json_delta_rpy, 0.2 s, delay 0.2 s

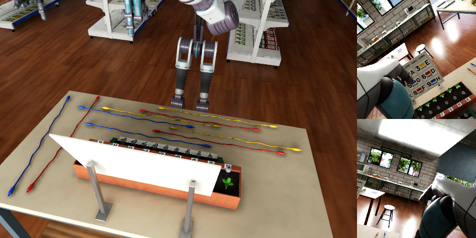R 638 -642 471, 60 25 -76, 80 -15 58, 83, tips 21 -14 152, 22 125 154, 8 54 93. L 842 -94 558, 0 0 -100, -100 0 0, 83, tips 21 14 152, 22 -126 154, 8 -54 94. Base. Camera 1590 176 861, -74 -13 -66, -20 98 4

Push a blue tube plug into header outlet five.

{"right": {"position": {"x": 21.0, "y": 24.6, "z": -10.0}, "rotation": {"roll": 2.2, "pitch": -1.2, "yaw": -0.7}}}
